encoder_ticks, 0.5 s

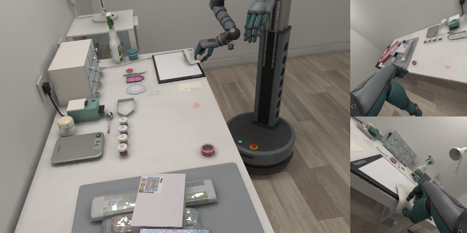R joints -21 31 -47 110 -55 -100 106, 240 -267 755, 19 -43 -88, 57 -68 45, 9, tips 14 30 124, 15 64 125, 6 44 73, -10 41 63, -22 40 56. L joints 86 51 -76 115 60 -85 63, 478 151 1049, 0 0 -100, -100 0 0, 96, tips 15 12 123, 21 -106 124, 4 -106 125, -13 -107 122, -28 -104 102. Torso joints 760. Camera 1471 609 1459, -61 -54 -58, -61 78 -9
1810,2403,1510,3304,1418,907,3258,9,14,30,124,15,64,125,6,44,73,-10,41,63,-22,40,56,3029,2624,1187,3358,2727,1086,2762,96,15,12,123,21,-106,124,4,-106,125,-13,-107,122,-28,-104,102,760

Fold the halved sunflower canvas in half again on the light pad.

1815,2389,1498,3267,1383,902,3278,17,16,24,125,15,68,126,6,43,74,-10,41,66,-22,40,59,3030,2624,1187,3359,2727,1086,2763,96,15,12,123,21,-106,124,4,-106,125,-13,-107,122,-28,-104,102,760
